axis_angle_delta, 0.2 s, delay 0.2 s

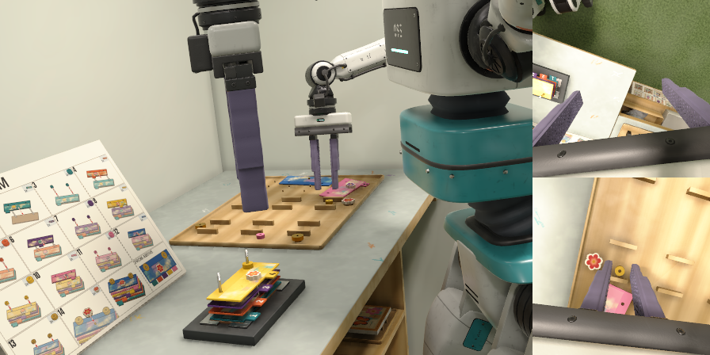R 224 -448 54, 7 18 -98, 93 -36 0, 30. L 426 397 290, 0 0 -100, 0 100 0, 128. Base. Camera 447 1102 462, -5 -97 -23, -99 8 -11

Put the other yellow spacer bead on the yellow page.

right position: 0.0 -0.1 -0.6; rotation: -0.91 0.26 0.32 0.3
left position: 0.0 0.0 0.0
base: 0.0 0.0 0.0
